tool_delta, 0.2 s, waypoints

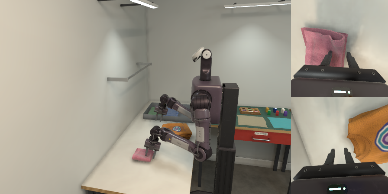R 88 771 1718, -25 97 7, 93 26 -25, 30. L 2 893 1356, -22 97 6, 94 23 -25, 47. Base. Camera 1713, -1 31 95, 100 4 0

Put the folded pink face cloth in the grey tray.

R500500500 L500497502500500500487 B500500500
